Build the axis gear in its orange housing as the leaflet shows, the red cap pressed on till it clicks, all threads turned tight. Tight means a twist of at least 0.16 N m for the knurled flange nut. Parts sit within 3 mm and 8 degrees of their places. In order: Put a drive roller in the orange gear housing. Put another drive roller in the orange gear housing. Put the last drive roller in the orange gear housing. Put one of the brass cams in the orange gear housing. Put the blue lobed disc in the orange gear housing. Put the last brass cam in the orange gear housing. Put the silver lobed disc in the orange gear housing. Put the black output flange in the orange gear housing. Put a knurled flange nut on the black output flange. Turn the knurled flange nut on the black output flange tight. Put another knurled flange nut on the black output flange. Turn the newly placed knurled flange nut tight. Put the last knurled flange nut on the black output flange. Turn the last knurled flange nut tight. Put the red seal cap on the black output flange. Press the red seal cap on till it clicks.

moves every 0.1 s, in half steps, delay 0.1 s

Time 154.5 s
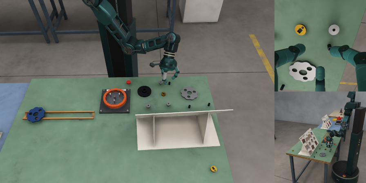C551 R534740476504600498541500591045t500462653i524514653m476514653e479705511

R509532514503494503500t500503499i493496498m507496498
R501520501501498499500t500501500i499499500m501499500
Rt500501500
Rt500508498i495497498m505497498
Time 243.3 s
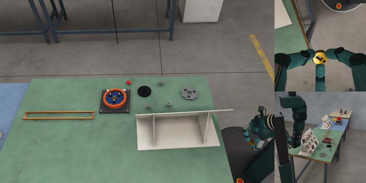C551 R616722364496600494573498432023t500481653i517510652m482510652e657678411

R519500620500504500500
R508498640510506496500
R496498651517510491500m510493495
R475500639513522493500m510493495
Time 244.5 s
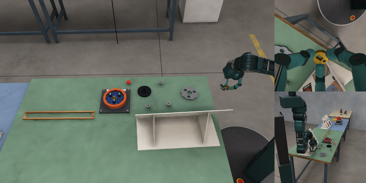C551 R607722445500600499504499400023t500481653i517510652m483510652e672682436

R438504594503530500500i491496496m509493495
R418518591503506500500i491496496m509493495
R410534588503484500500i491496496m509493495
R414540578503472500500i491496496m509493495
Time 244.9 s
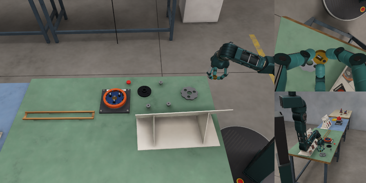C551 R594725465500600499489499401023t500481653i517510652m483510652e658681437

R425538564503468503500i491496496m509493495
R444528545503474503500i491496496m509493495
R462518530501484501500i491496496m509493495
R479508516501492501500i491496496m509493495
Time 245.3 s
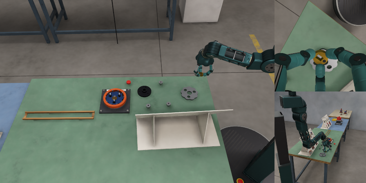C551 R581733477501600500509499400023t500481653i517510652m483510652e646679442

Rm509493495
Rm509493495
R499500499m509493496
Rm509493496
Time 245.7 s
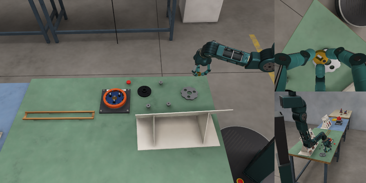C551 R579733479500600500511500401023t500481653i517510652m483510652e644678443

Rm509493496 B500500496
Rm509493495 B500500489
Ri491496496m509493495 B500500480
R501498501i491496496m509493495 B500500471
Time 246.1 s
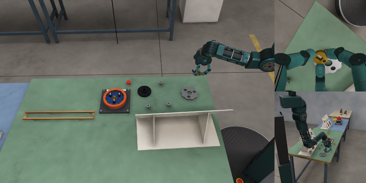C551 R580733481500600500509500400023t500481653i517510652m482510652e644678443

Ri491496496m509493495 B500500464
R501500501i491496496m509493495 B499500457
Ri491496496m509493495 B499500450
R501500501i491496496m509493495 B499500443
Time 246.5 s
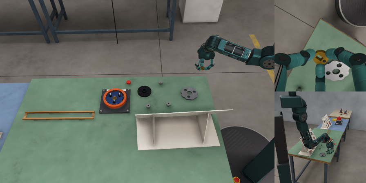C551 R587733492500600500498500400023t500481653i517510652m483510652e647678447

Ri491496496m509493495 B500500437
Rm509493495 B500500432
Rm509493495 B499500428
Rm509493495 B499500425
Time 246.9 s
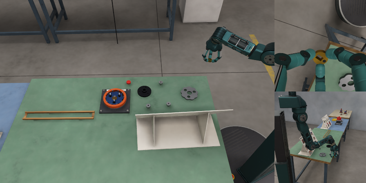C551 R603733510500600500478500402023t500481653i517510652m483510652e652678453

Rm509493495 B499500421
Rm509493495 B499500419
Rm509493495 B499500417
Rm509493495 B499499416
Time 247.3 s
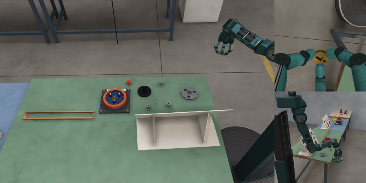C551 R627733526500600500456500410023t500481653i517510652m483510652e660678459

Rm509493495 B498499417
Rm509493496 B498499418
Rm509493496 B499499420
Rm509493496 B499499423
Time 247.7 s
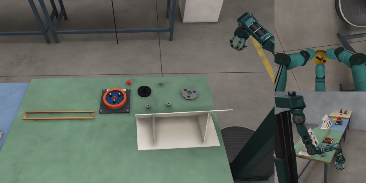C551 R654733536500600500435500424023t500481653i517510652m482510652e671678463

Rm509493495 B499499426
Rm509493495 B499499431
Rm509493495 B499499436
Rm509493495 B499499441
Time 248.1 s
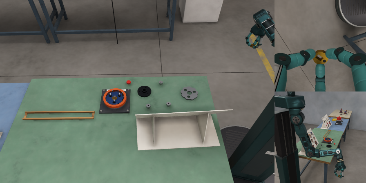C551 R680733540500600500420500440023t500481653i517510652m483510652e680678465

Rm509493495 B499499447
Rm509493495 B499499454
Rm509493495 B499499461
Rm509493495 B499499469
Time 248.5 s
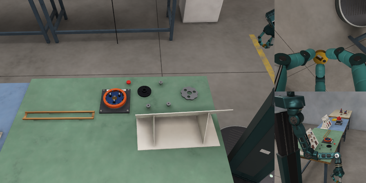C551 R698733538500600500412500453023t500481653i517510652m483510652e688678465

Rm509493495 B499499477
R497500500m509493495 B500499485
Rm509493495
Rm509493495 B501499501
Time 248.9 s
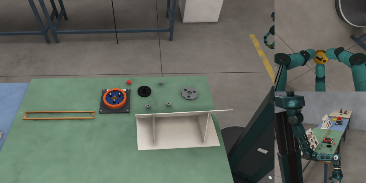C551 R705733537500600500409500459023t500481653i517510652m483510652e691678464

Rm509493495 B503499506
Rm509493495 B507499511
Rm509493495 B510499517
Rm509493495 B514499523
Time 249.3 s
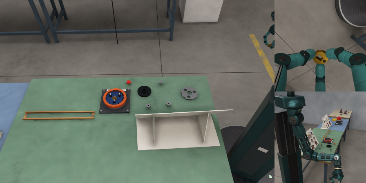C551 R705733539500600500409500458023t500481653i517510652m483510652e691678465

R500500503m509493496 B517499527
R499500501m509493496 B520500533
R499500501m509493496 B523500539
Rm509493495 B527500544
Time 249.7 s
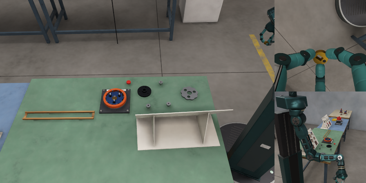C551 R701733547500600500412500452023t500481653i517510652m482510652e692678472

Rm509493495 B530501549
Rm509493495 B533502555
Rm509493495 B535502558
R499500501m509493495 B538503559
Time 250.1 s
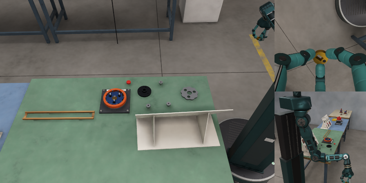C551 R692733560500600500418500442023t500481653i517510652m483510652e692678484

Rm509493495 B541503562
Rm509493495 B543504564
Rm509493495 B546504567
Rm509493495 B548504568
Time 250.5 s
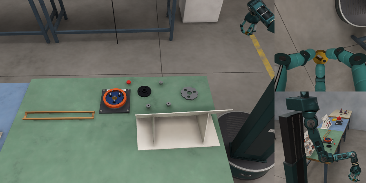C551 R676733576500600500429500429023t500481653i517510652m483510652e689678500

Rm509493495 B551505569
Rm509493495 B553505572
Rm509493495 B554505572
R497500500m509493495 B556506573
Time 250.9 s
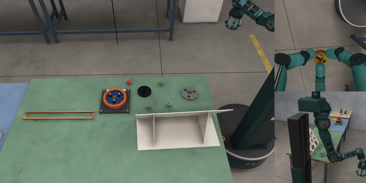C551 R653733592500600500445500416023t500481653i517510652m483510652e682678520

Rm509493496 B558506575
Rm509493496 B560506574
Rm509493496 B561506575
Rm509493495 B562506577
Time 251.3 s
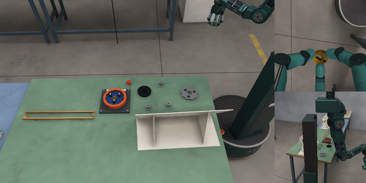C551 R624733603500600500466500406023t500481653i517510652m482510652e669678540

Rm509492495 B564506579
Rm509492495 B564506580
Rm509493495 B565506581
Rm509493495 B566506582
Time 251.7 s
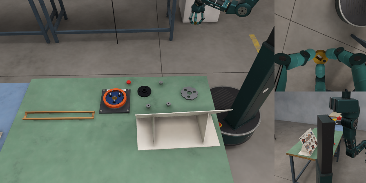C551 R590733609500600500491500400023t500481653i517510652m483510652e650678559

Rm509493495 B566507583
Rm509493495 B566507584
Rm509493495 B567507582
Rm509493495 B567506582
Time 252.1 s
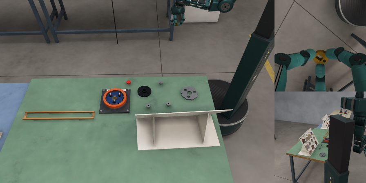C551 R555733605500600500518500402023t500481653i517510652m483510652e625678573

Rm509493495 B567506582
Rm509493495 B567506582
Rm509493495 B566506581
Rm509493495 B565506580
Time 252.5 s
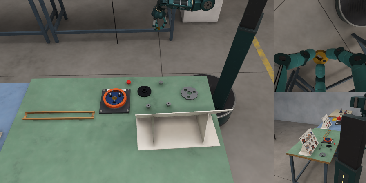C551 R521733593500600500543500410023t500481653i517510652m483510652e598678580

R500500497m508493496 B565506579
Rm508493496 B564505577
Rm509493496 B563505575
Rm509492495 B562505575
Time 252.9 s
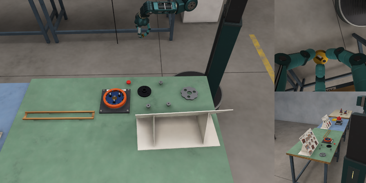C551 R493733572500600500565500424023t500481653i517510652m482510652e570678579

Rm509492495 B561504574
Rm509492495 B560504572
Rm509492495 B558504571
Rm509492495 B556504569
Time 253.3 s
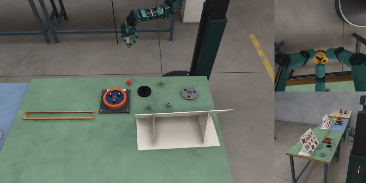C551 R472733547500600500581500442023t500481653i517510652m482510652e545678572

Rm509492495 B554503566
Rm509492495 B553503563
Rm509492495 B551503562
R500500500m509492495 B548503560
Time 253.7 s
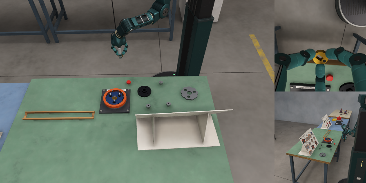C551 R459733521500600500592500460023t500481653i517510652m482510652e524678561

Rm509492495 B546502556
Rm509492495 B544502553
Rm509492495 B542502552
Rm509492495 B539502549
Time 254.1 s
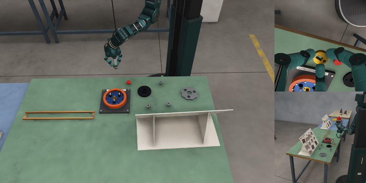C551 R452733497500600500597500478023t500481653i517510652m482510652e509678548

Rm509492495 B537501544
Rm509492495 B534501540
Rm509492495 B531501538
Rm509492495 B528501535
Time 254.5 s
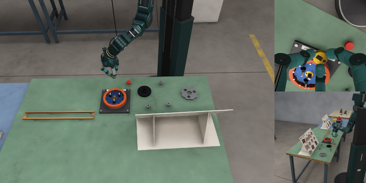C551 R450733478500600500600500492023t500481653i517510652m482510652e499678536

R501498501m509492495 B525501531
Rm509492495 B522500527
Rm509492495 B519500523
R500500503m509492495 B516500520
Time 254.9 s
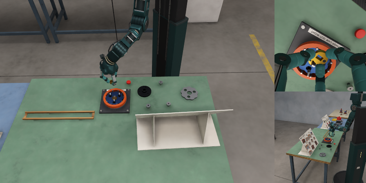C551 R450733465500600500600500501023t500481653i517510652m482510652e493678527

Rm509492495 B513500517
R500498503m509492495 B510500514
Rm509492495 B507500511
Rm509492495
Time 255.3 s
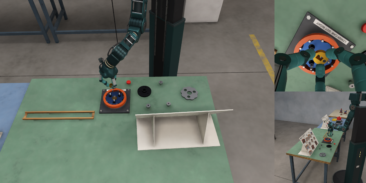C551 R450733459500600500600500505023t500481653i517510652m482510652e490678522

Rm509492495
Rm509492495
Rm509492495
Rm509492495
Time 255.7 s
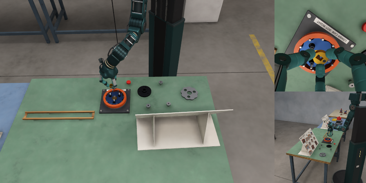C551 R451733458500600500600500506023t500481653i517510652m482510652e490678522

Ri492496496m509492495
Ri492496496m509492495
Ri492496496m509492495
R500500500i492496496m509492495
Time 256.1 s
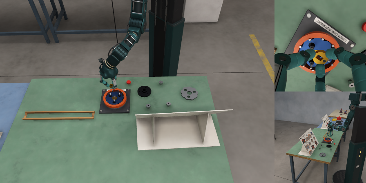C551 R451733458500600500600500506023t500481653i517510652m482510652e490678522

Ri492496496m509492495
Ri492496496m509492495
R504500490500498500500m509492495
R513502470500492500500m509492495
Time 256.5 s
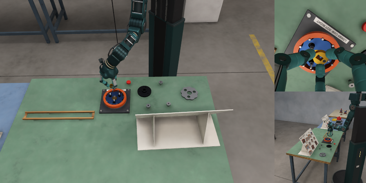C551 R451733458500600500600500506023t500481653i517510652m482510652e490678522

R517514458500490500500m509492495
R515536459500490500500m509492495
R511546472500492500500m509492495
R506540489m509492495
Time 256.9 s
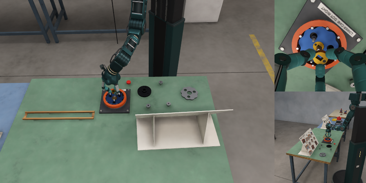C551 R454739450500600501599500513023t500481653i517510652m482510652e490676516

R501524499m509492495
Rm509492495
Rt499509496m509492495
Rm509492495
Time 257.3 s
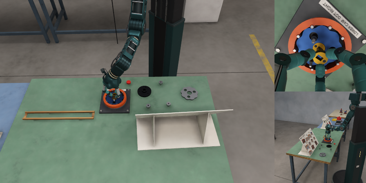C551 R454743449500600500599500514023t500481653i517510652m482510652e490676514

Rm509492495
R500502500i492496497m508492496
R500508503m508492496
R500510503m509492496
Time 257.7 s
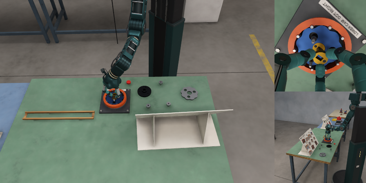C551 R454743449500600500599500514023t500481652i518510652m482510652e490676515

R500510500m509492495
R500510500m509492495
R500512500m509492495
R500514500t499508496m508492495
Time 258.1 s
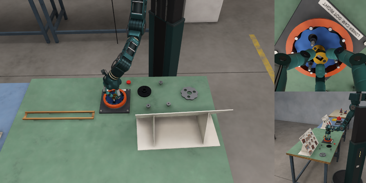C551 R454746450500600500599500514023t500481652i518510652m482510652e490676514

R500516500m508493495
R500512500i491496496m509492495
R500506500i491496496m509492495
Ri491496496m509492495
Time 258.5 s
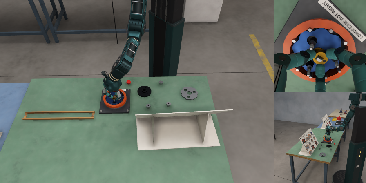C551 R454749450500600500599500514023t500481652i518510652m482510652e489675514

Ri492496496m509492495
Ri492496496m509492495
Rt500504499i496498499m505496498
Rt500501500i500500501m501500500
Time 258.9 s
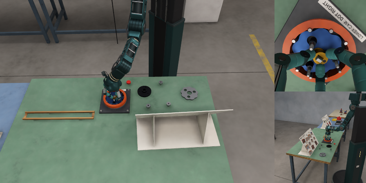C551 R454749450500600500599500514023t500481652i518510652m482510652e489675514

Rt500499500i501500500m499500500
Rt500499500i501501500m499501500
Rt500498499i502501499m498501499
Rt500497499i502501499m498501499
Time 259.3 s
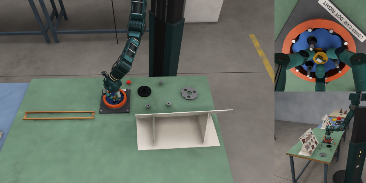C551 R454749450500600500599500514027t500479653i519511653m481511653e489675514

Rt500497500i503502500m497502500
Rt500497500i502501500
Rt500498500
Rt500498500
hold
Ri501500500
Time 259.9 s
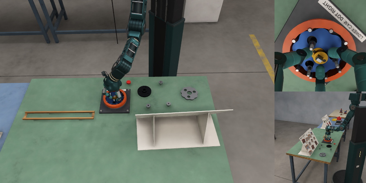C551 R454749450500600500599500514034t500474652i522513652m478513652e489675514

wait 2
R500474500t500494500i505503500m495503500
R503446500t500488500i510506500m490506500
R524432496500492500500t500484500i514508500m486508500
R552432490500482500500t500482500i516509500m484509500
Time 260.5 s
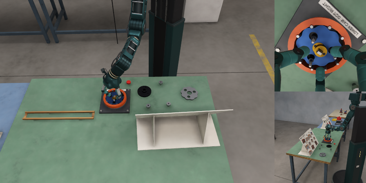C551 R455741449500600500599500515048t500467652i528516652m472516652e490676515

R592460481501468499500t500482500i517510500m483510500
R624492477501458499500t500482500i517510500m483510500
R641508477501452499500t500482500i517510500m483510500
R644510477500452500500t500487500i512507500
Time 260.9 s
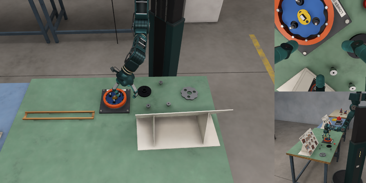C551 R477734445499600500592500539093t500445652i547527653m453527653e496677518

R646510487499450499500
R647510497500450497500
R650510508500450497500
R650510516500450497500
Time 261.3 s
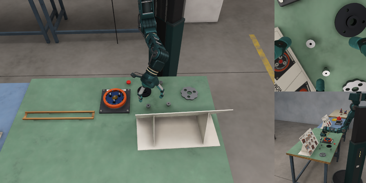C551 R509736443499600500571500570113t500435652i556533653m444532653e504678519

R644510531501450499500
R643510540500450497500
R643510549500452497500
R637510555500452497500
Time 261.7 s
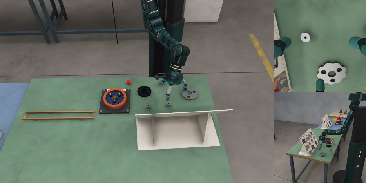C551 R540738451499600500540500592114t500434652i556533653m444532653e512678522

R623516552500458497500
R601526543500466497500
R561534527501478499500
R524536510
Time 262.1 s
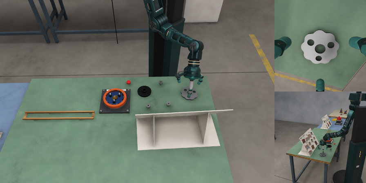C551 R564743461499600500512500599114t500434652i556533653m444532653e519677524

R506522500
hold
R499500501
R499500501
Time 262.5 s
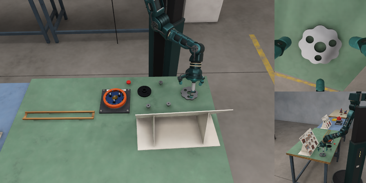C551 R566747461500600500511500599114t500434652i556533653m444532653e521676524

R500504500
R499516499
R499530499
R499536499
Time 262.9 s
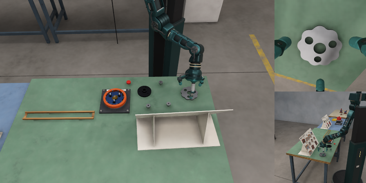C551 R566749462500600500511500599114t500434652i556533653m444532653e521676523

R499534499
R500530500499498499500
R500522500
R499512501500500500500
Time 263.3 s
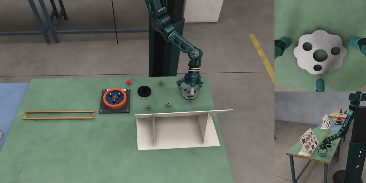C551 R566756461500600500510500599114t500434652i556533653m444532653e523675522

hold
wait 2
Rt500508500i496498500m504498500
hold
Rt500506500i496498500m504498500
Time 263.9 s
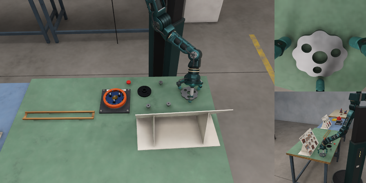C551 R566757462500600500510500599112t500436652i556532653m444532653e523675521

Rt500501500i496498500m504498500
Ri496498500m504498500
Ri496498500m504498500
Rt500502500i496497500m504498500
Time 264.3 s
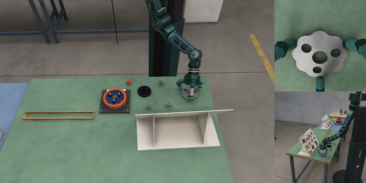C551 R566757462500600500510500599100t500441653i550529652m450529653e523675522

Rt500503500i496497500m504498500
Rt500504500i496497500m504498500
Rt500503500i496497500m504498500
Rt500503500i496497500m504498500
Rt500504500i501500500m500500499
